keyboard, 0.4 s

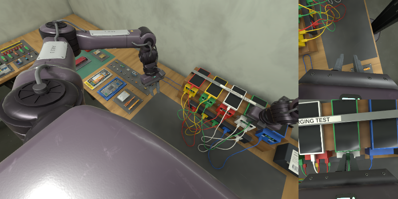R 509 592 236, 20 95 24, 77 0 -64, 11. L 33 571 396, 19 93 -31, -85 0 -53, 28. Base. Camera 1586, 0 85 52, 100 0 0

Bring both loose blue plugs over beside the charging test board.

R> d2 w2 x11 L> w1
